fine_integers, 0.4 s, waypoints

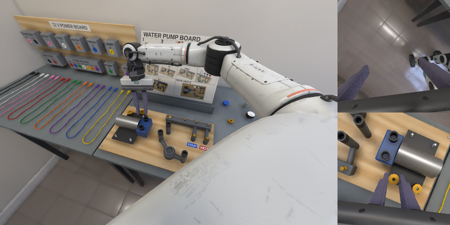R 525 -153 75, -23 16 -96, 57 82 0, 26. L 330 430 270, 0 0 -100, 0 -100 0, 128. Base. Head -34 49. Camera 135 -44 510, 54 -37 -76, -56 -83 0
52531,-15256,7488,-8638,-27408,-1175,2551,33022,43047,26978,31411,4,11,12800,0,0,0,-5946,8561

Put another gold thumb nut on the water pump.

52597,-15325,6143,-8792,-27364,-1247,15,33014,43044,26983,31410,-1,19,12800,-55,0,-2,-5942,8560
